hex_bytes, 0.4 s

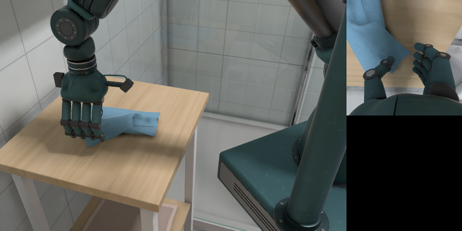R -195 493 642, -1 100 -4, -18 -4 -98, 44, tips 0 -33 144, 35 30 147, 12 29 147, -12 30 147, -35 30 147. Camera 543, 0 59 81, 100 1 0

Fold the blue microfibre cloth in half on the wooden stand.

7DF7C88F480E7F9834BF88008317F48007E77FA8007EB7F98007E77FA8007F37FA
